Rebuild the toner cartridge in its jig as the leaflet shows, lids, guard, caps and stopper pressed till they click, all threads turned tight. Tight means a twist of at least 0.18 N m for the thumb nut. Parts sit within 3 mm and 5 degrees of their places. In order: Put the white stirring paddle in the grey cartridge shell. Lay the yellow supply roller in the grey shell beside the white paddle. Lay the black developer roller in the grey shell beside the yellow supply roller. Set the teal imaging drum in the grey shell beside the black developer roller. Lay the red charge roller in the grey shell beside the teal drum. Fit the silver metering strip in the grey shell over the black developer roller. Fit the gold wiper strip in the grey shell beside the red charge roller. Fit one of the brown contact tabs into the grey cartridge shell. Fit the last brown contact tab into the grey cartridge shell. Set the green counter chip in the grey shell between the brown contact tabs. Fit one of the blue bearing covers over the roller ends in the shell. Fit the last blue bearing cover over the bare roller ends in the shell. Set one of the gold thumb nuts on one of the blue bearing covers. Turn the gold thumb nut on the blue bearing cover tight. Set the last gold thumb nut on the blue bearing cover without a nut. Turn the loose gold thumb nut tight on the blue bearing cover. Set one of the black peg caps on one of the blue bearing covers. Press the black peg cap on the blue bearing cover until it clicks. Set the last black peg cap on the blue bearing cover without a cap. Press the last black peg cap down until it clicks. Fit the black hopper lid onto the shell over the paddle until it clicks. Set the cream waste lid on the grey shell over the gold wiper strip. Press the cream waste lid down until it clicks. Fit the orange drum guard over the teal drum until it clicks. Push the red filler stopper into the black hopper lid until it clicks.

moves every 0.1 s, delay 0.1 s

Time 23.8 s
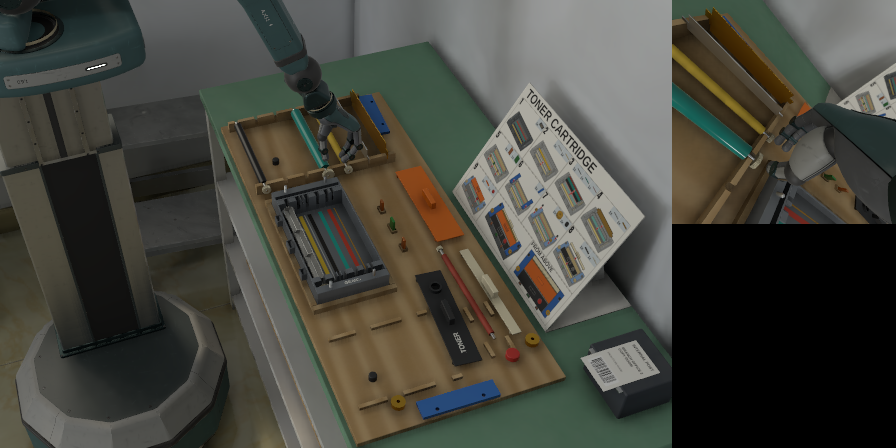C545 R502828632483598486593520530025t515527624i524567625m507567625e443693619

R495502551507499491500
R494502549507498492500
R493501544506498493500
R494501534505499495500
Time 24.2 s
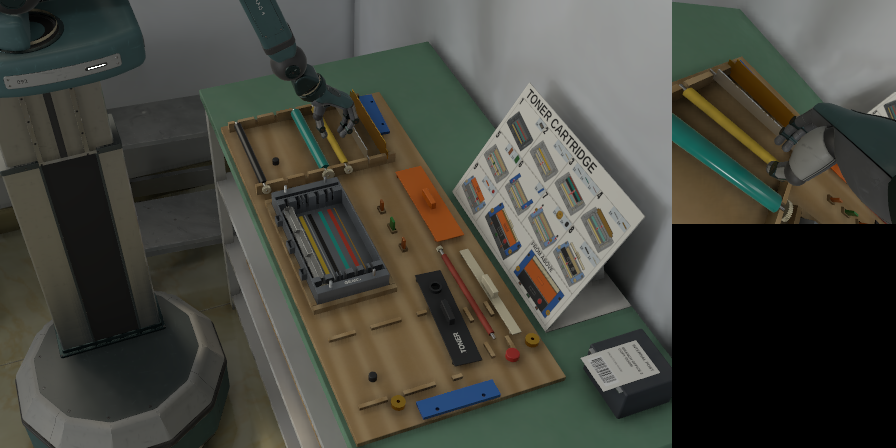C545 R501829651494600494594507533025t515527624i524567625m507567625e441694630

R495501524504499497500
R497501514503500498500
R498500506501500499500
R500500501
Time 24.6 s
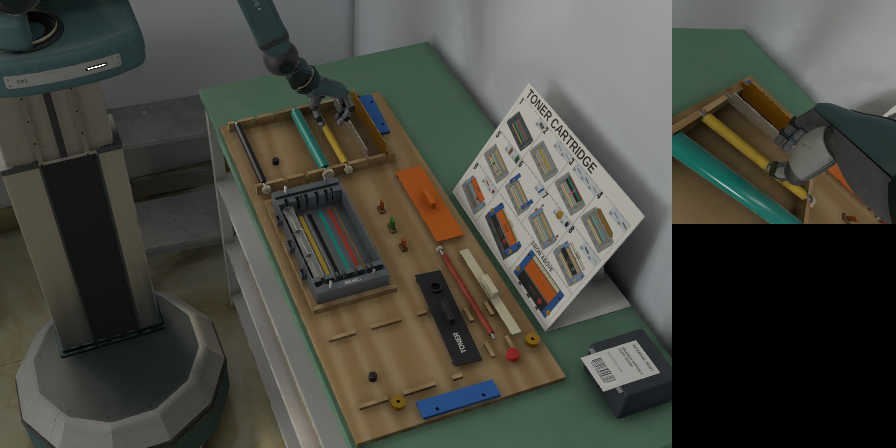C545 R499829662500600500594500534025t515527624i524567625m507567625e440696636

hold
R500502500
R499512500
R500522499
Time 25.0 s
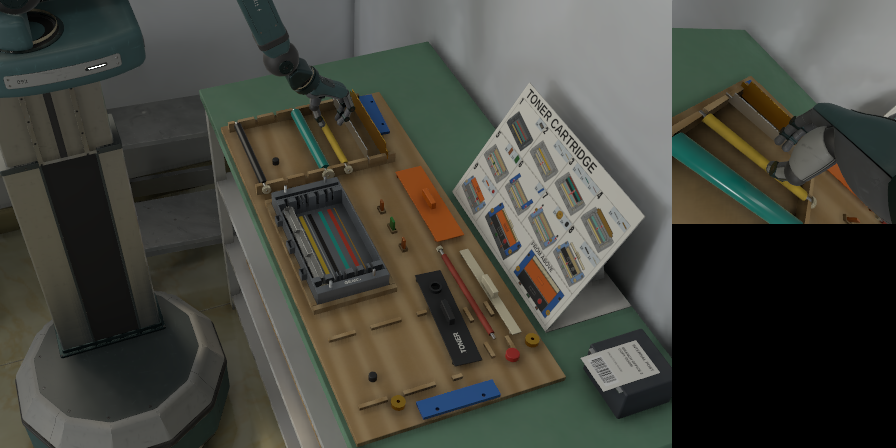C545 R499830662500600500594500534025t515527624i524567625m507567625e440696636

R500522499
R500517500t500504500i500495500m500496500
R500511500
R500507500i500495500m500496500
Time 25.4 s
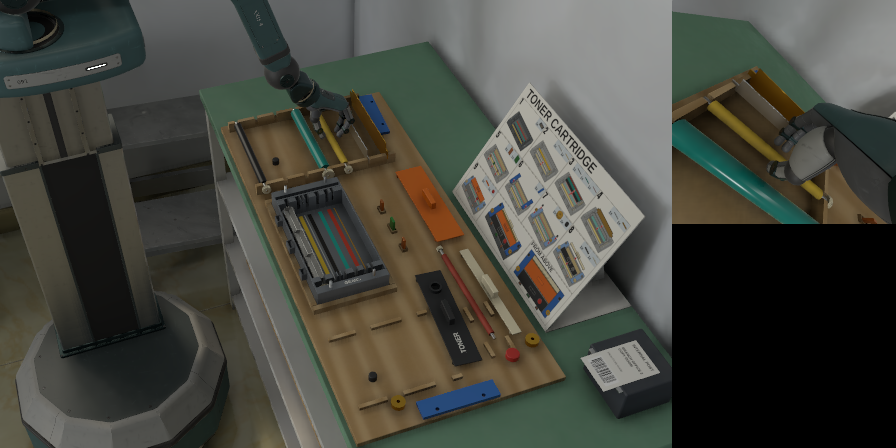C545 R499838662500600500594500534024t515527624i524566625m507566625e440704636

R500504500t500503500i500495500m500496500
Ri500495500m500496500
Rt500503500i500495500m500495500
Rt500498500i500500499m500495500
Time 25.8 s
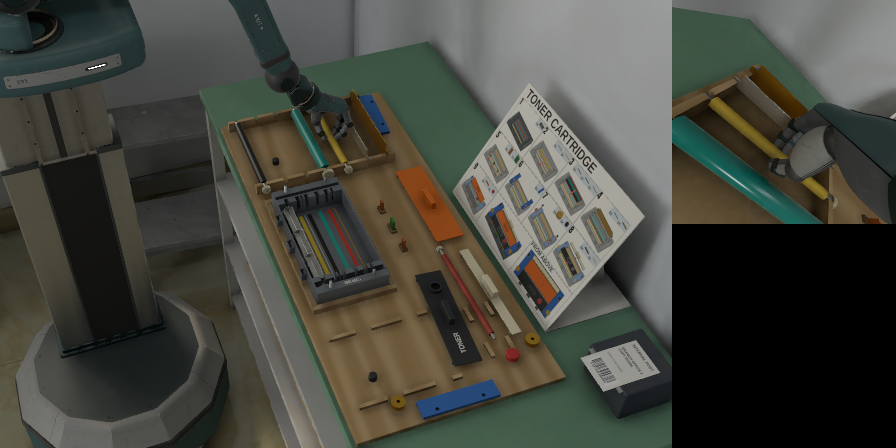C545 R499840662500600500594500534014t515531624i524560626m507561625e440707636

Rt501508498i499496498m500497498
Rt502519494i498492497m499494496
Rt503526490i498488496m499491495
hold
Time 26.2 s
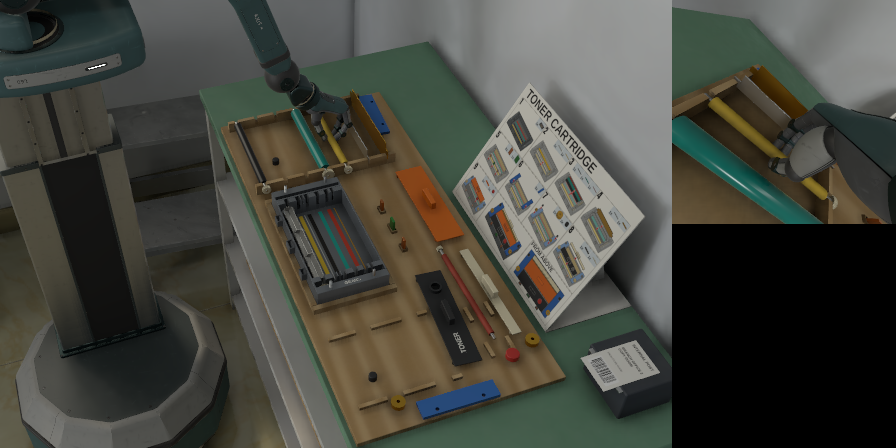C545 R499840662500600500594500534011t515533624i523559625m506559625e440707636

Ri498487495m499489495
Rt502523491
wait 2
R500494499
R499488499
